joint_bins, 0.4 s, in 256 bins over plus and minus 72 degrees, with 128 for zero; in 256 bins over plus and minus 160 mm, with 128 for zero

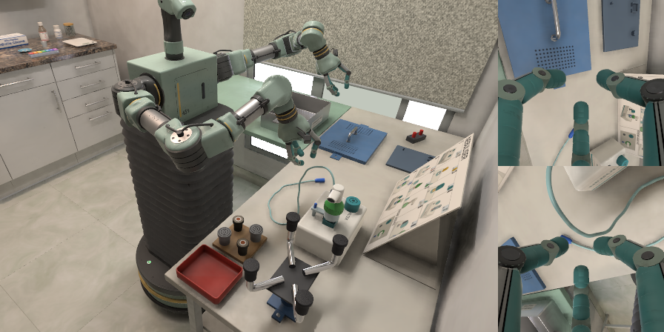R joints 89 20 -69 97 -136 106 14, 564 7 188, 32 32 -89, -82 -38 -43, 31, tips 0 -23 146, 20 12 147, -20 12 146. L joints 111 71 -84 119 -147 122 30, 487 429 262, 52 25 -82, 71 41 57, 37, tips 0 27 146, 23 -13 146, -23 -13 147. Torso joints 337. Base. Camera 885 -764 705, -46 68 -57, 81 59 4

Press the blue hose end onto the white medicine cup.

130 126 118 139 126 116 101 55 128 128 128 128 128 128 128 128 128 128 128 128 128 128 128 128 67 128 128 128 128 128 128 128 128 128 128 128 128 128
